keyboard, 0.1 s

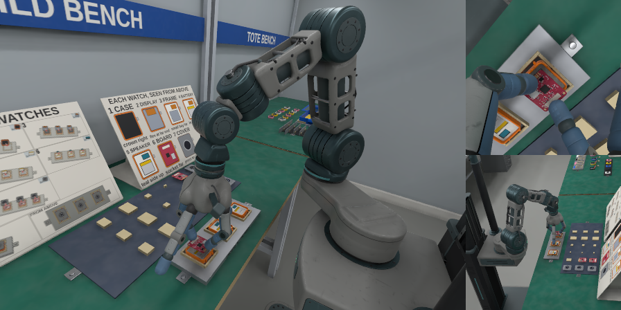R -34 396 402, -5 99 -9, -87 0 50, 25, tips 0 -22 157, 119 0 142, 0 22 158, -119 0 143. Base. Camera 1253, 4 42 90, 100 -9 0

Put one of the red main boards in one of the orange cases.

> f4 s1 x15
